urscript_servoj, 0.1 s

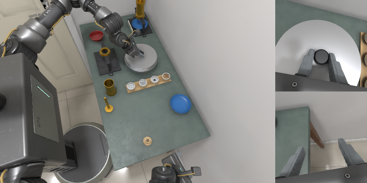R joints 92 59 -85 123 -72 -28 -38, 572 -339 997, 64 7 -77, 10 -99 0, 70. L joints 103 45 -113 112 -56 -31 -31, 622 298 947, 63 -1 -78, -3 -100 -1, 29. Torso joints 705. Base. Camera 368 -295 1697, 17 42 -89, 94 -34 2
servoj([1.6104, 1.0373, -1.4750, 2.1416, -1.2624, -0.4906, -0.6601]) # right
rq_move(92) # right
servoj([1.8014, 0.7915, -1.9698, 1.9534, -0.9699, -0.5398, -0.5415]) # left
rq_move(188) # left
set_torso([0.705])
set_base([0.000, 0.000, 0.0000])

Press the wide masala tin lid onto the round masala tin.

servoj([1.6083, 1.0369, -1.4756, 2.1398, -1.2602, -0.4920, -0.6623]) # right
servoj([1.7830, 0.7872, -1.9877, 1.9441, -0.9360, -0.5565, -0.5557]) # left
rq_move(215) # left
set_base([0.000, 0.000, -0.0001])
